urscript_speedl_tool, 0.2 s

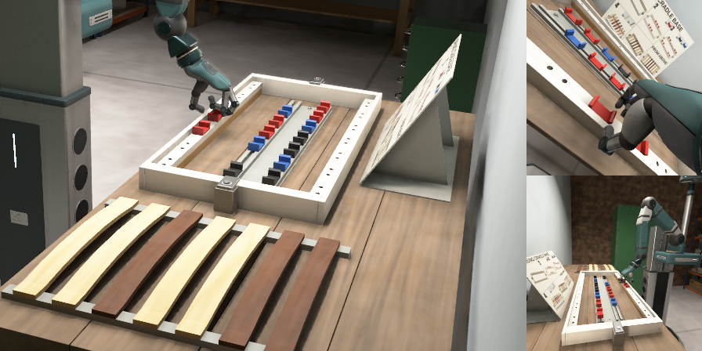R -78 600 1704, -2 100 -1, 97 2 -26, 26, tips 16 17 107, 17 73 108, 6 44 72. Base. Camera 649, 3 40 92, 100 -7 0

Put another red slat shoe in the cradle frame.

speedl(in_tool([0.051, -0.062, -0.029, -0.02, 0.03, -0.09]), a=5)
rq_move(192)
set_thumb([-0.001, 0.017, 0.001])
set_index([-0.002, -0.005, 0.000])
set_middle([0.000, 0.000, 0.000])
set_base([0.000, 0.000, 0.00])
